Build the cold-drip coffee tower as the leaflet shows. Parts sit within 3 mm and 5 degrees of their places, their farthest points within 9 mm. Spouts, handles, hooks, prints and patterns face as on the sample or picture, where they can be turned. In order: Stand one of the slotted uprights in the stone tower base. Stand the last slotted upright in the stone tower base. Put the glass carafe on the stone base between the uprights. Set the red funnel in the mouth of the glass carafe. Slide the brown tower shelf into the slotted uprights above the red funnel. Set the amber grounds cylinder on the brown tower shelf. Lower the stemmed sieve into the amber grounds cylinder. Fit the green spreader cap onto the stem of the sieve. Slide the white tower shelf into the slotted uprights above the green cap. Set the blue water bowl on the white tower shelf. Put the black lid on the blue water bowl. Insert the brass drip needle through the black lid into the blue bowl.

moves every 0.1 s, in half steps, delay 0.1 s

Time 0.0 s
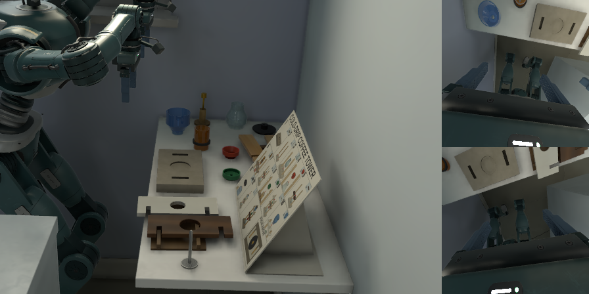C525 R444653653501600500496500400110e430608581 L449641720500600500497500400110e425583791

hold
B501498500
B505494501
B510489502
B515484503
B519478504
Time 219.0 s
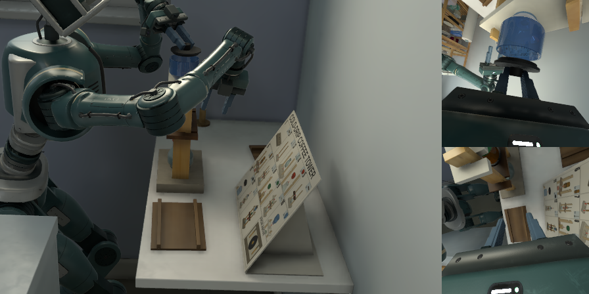C525 R503648622479592532598519510045e476621546 L484622673561554442570498572025e448654748

hold
hold
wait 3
L501512502
L501524502501502502500
L501524502
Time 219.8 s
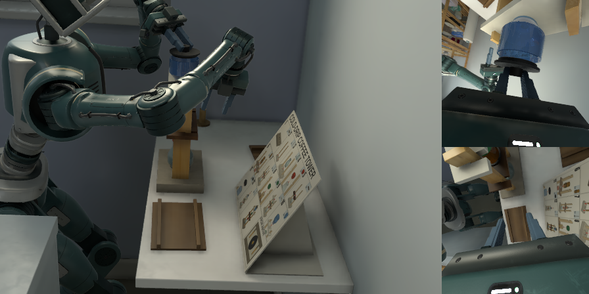C525 R503648622479592532598519510045e476621546 L484625673560554442570499571025e447656748

L500518500
L500510500
hold
hold
hold
L500500500500500500511
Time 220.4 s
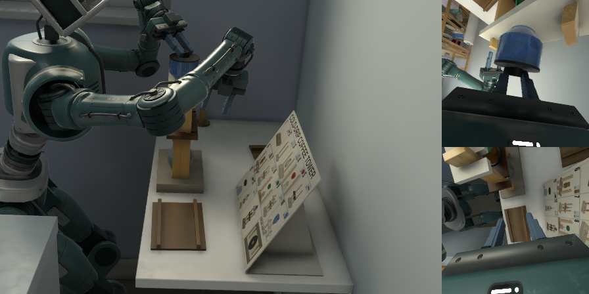C525 R503648622479592532598519510045e476621546 L484628673560555442570499571025e446658749

hold
hold
hold
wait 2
L500476500e511486491
L506454501499498498500e521468484
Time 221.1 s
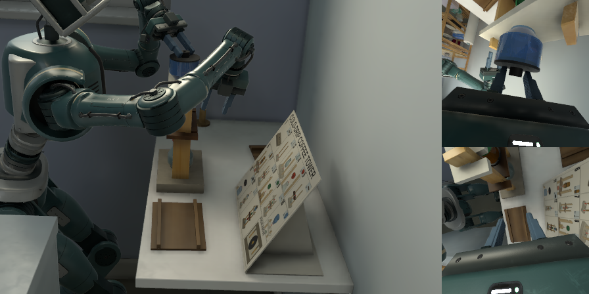C525 R503648622479592532598519510045e476620546 L484626673560555441570499571036e447657748

L541456501499494498500
L581472503498488497506
L603496506496486495500
L608516513495484494500
L604532526494480492500
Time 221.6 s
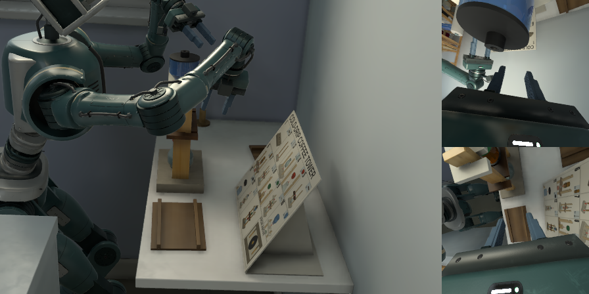C525 R503648622479592532598519510045e476620546 L505621675567551447563499578042e451654744

L596544542493476490500
L581554559493474490500e475554510
L566560573493474490500
L549564581491472492500
L537566588491470492500
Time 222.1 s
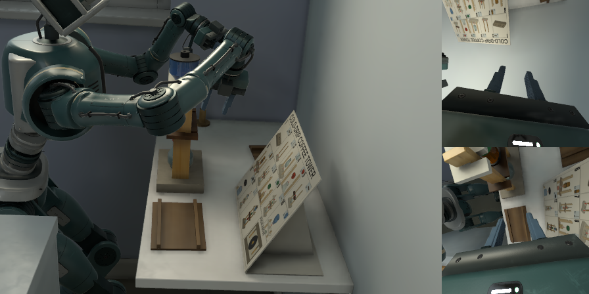C525 R503648622479592532598519510045e476620546 L525636691582542461543500590042e443667748

L527566590492468493500
L518566592495466496500
L512568594494466499500e447544516
L505568595496464501500e449542509
L500566596498462501500e452534509
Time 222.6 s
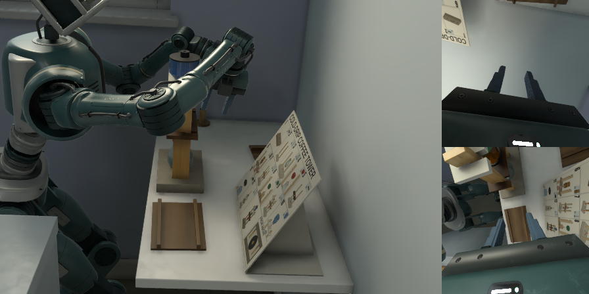C525 R503648622479592532598519510045e476620546 L529654716591538486513504599042e428679753

L496562594500462503500e456526509
L491560590499462506500e462524504
L487558588502460506500
L482554585502460506500
L478550583502462506500
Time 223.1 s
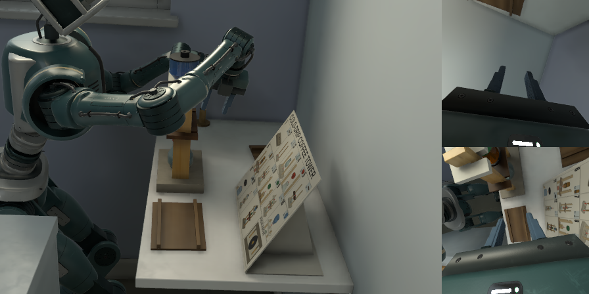C525 R503648622479592532598519510045e476620546 L525670741589541520477503597042e417686755

L473546579504462505500e476518498
L469540577504462505500e479518496
L463536574504462505500e479514496
L459532572504462505500e480510497
L454530568502462503500e480512497
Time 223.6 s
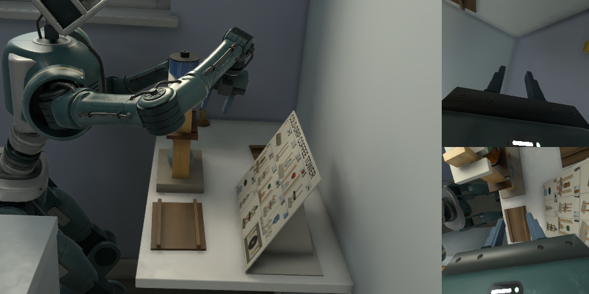C525 R503648622479592532598519510045e476620546 L516680761575543550445499583042e411689754

L450526566504460502500
L448520560503460500500
L446516554503462500500
L451512545502468499500
L460508536502474499500
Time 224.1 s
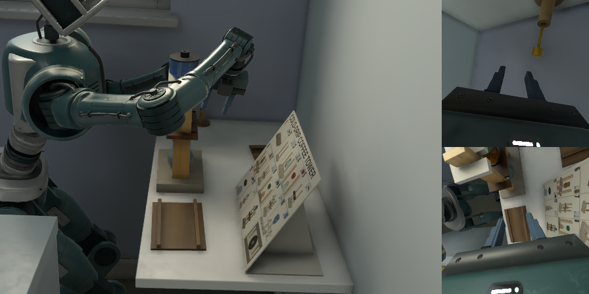C525 R503648622479592532598519510045e476621546 L502685777553542574420497560042e406692754

L474504522500482500500
L486504511500490500500
L494502505500496500500
hold
hold
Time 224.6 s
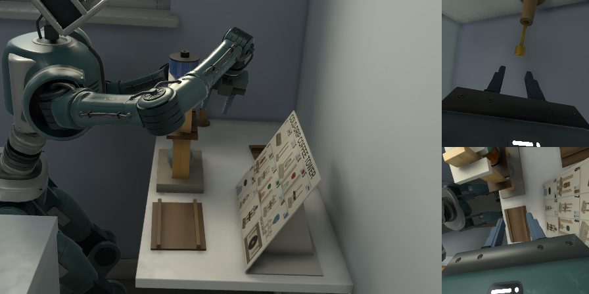C525 R503648622479592532598519510045e476621546 L498686780547541578415497552042e405692754

hold
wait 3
L500516500
L502532499
L502540499
L500540500
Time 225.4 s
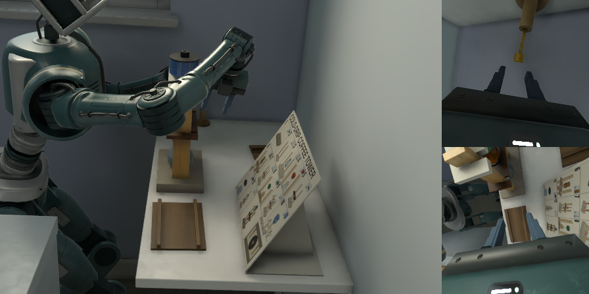C525 R503648622479592532598519510045e476621546 L498691780547541578415497552042e404693753

L498532501
L500520500
L500510500
hold
hold
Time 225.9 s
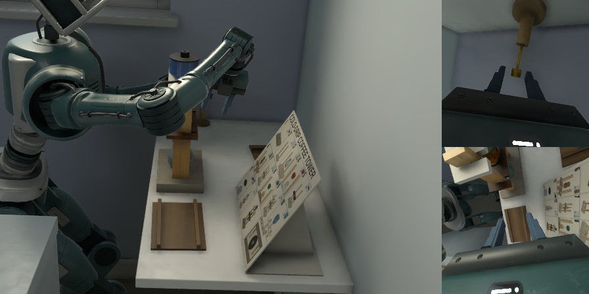C525 R503648622479592532598519510045e476621546 L498696780547541578415497552042e402694752

L500500500500500500473
hold
hold
hold
hold
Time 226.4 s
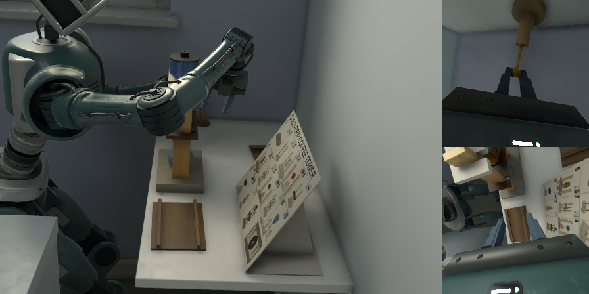C525 R503648622479592532598519510045e476621546 L498696780547541578415497552019e402694752

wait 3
L500478500
L500456500e516494501
L500440500
L499436498
L500432500
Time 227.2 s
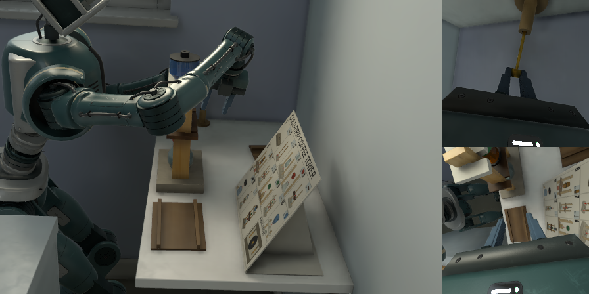C525 R503648622479592532598519510045e476620546 L498687780547541578415497552019e406692753

L502430496500502500500
L511424479500516500500
L520416457500530500500
L528418438500536500500
L534426426502538499500e540482497
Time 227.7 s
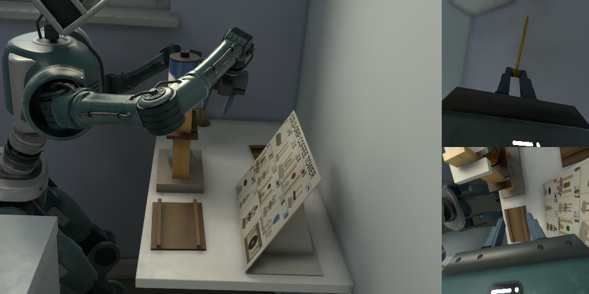C525 R503648622479592532598519510045e476620546 L501666774557542571423497564019e413685757

L537432416502538499500
L535436415499538498500
L534438410499538498500
L533440412500538500500e554476481
L530440411500536500500e556474477
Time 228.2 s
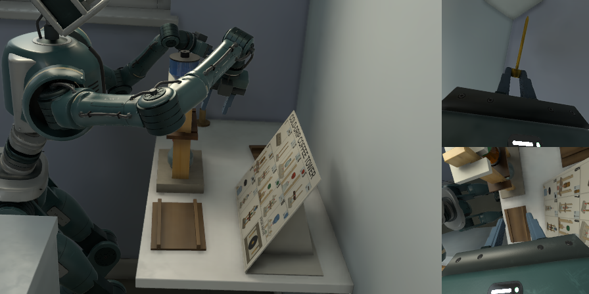C525 R503648622479592532598519510045e476620546 L511649751578542546450497587019e427680754

L527438411499536498500e554470479
L522438410499538498500
L518436408500538500500e544450494
L513436409500538500500e533436510
L506434412500538500500e532436506
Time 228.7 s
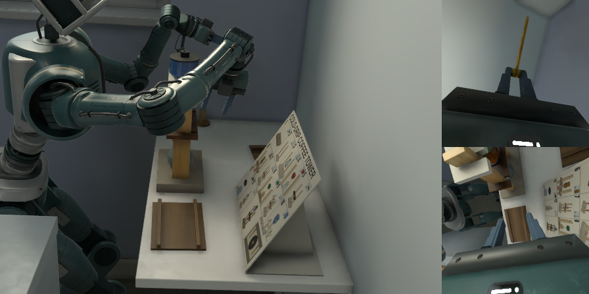C525 R503648622479592532598519510045e476620546 L518632726589542517483498598019e440667751

L497434414499538498500e534444492
L490432412499538498500e530440492
L481432416500538500500e525442493
L472432421500538500500e524446489
L460434425499538498500e515442496
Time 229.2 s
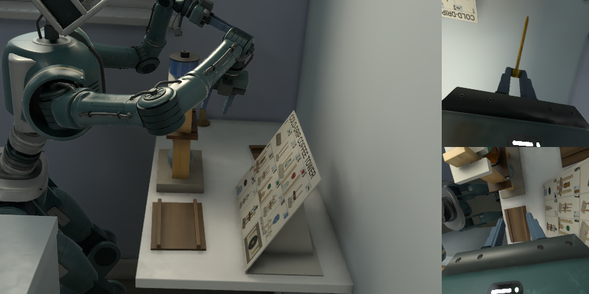C525 R503648622479592532598519510045e476620546 L515614703589542484518498598019e448651749

L449436431499536498500
L438438436500536500500
L431444437500538500500
L426454436500538500500
L424466437500536500500e504466495
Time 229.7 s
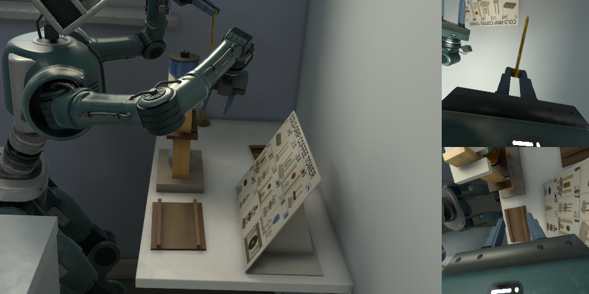C525 R503648622479592532598519510045e476620546 L500598685579542455551499586019e452639745

L430484448500530500500e496478505
L442500461500526500500
L463506475498518501500
L482506486498510501500
L491502495
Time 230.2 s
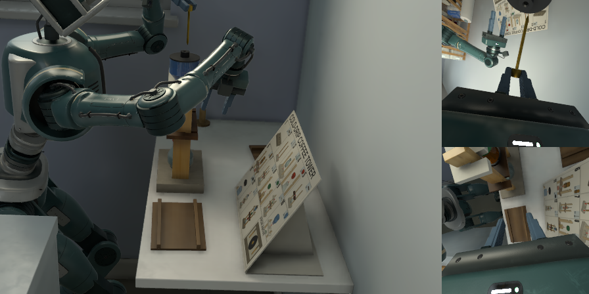C525 R503648622479592532598519510045e476621546 L485595673566542437569499572019e452637745

hold
L500500500
hold
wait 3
L500512500
L500526500
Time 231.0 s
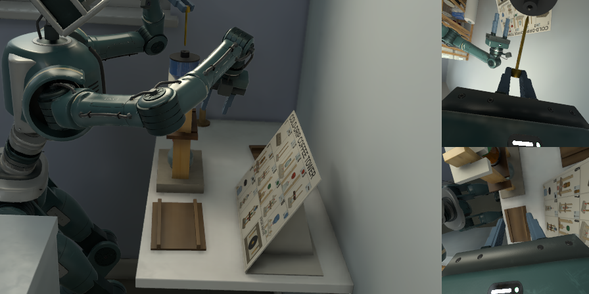C525 R503648622479592532598519510045e476621546 L485596673565542437570499572019e452638745

L500534500
L500538500
L500548500
L498556501
L501560502
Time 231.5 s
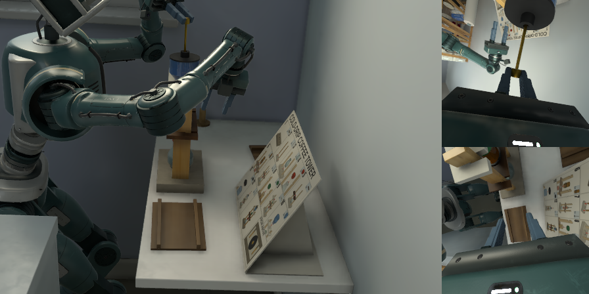C525 R503648622479592532598519510045e476621546 L485607673565542437570499572019e449648748

L501560502
L500556500
L500550500
L499536498
L500522500e492524499
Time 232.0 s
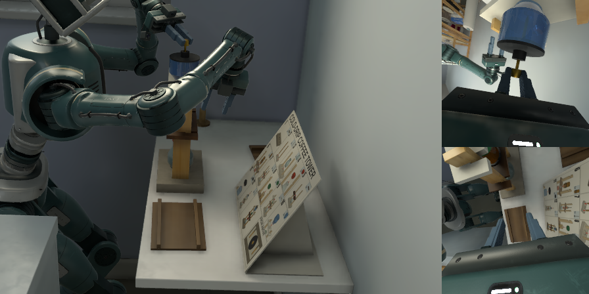C525 R503648622479592532598519510045e476621546 L485622673565542437570499571019e443660751

L500510500
hold
hold
hold
L500500500500500500511
hold
